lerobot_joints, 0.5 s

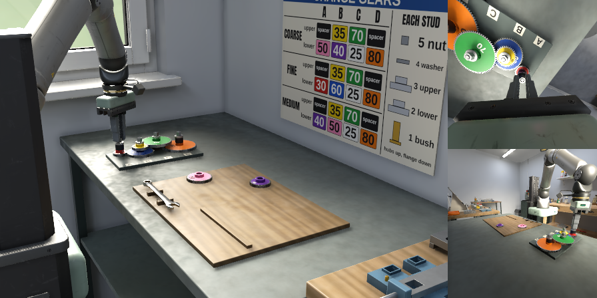R joints 49 47 19 81 -18 55 -58, 525 -367 70, 0 0 -100, -54 84 0, 12. Torso joints 512. Base. Camera -875 54 506, 84 -45 -32, -48 -88 -1
{"j1.pos": 49.3, "j2.pos": 47.4, "j3.pos": 19.4, "j4.pos": 81.2, "j5.pos": -17.5, "j6.pos": 54.5, "j7.pos": -58.1, "grip.pos": 11, "t1.pos": 511.8, "forward.pos": 0.0, "left.pos": 0.0, "turn_left.pos": 0.0}

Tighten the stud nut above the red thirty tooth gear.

{"j1.pos": 39.8, "j2.pos": 46.0, "j3.pos": 4.5, "j4.pos": 81.1, "j5.pos": -4.4, "j6.pos": 53.3, "j7.pos": -6.1, "grip.pos": 0, "t1.pos": 511.8, "forward.pos": 0.0, "left.pos": 0.0, "turn_left.pos": 0.0}
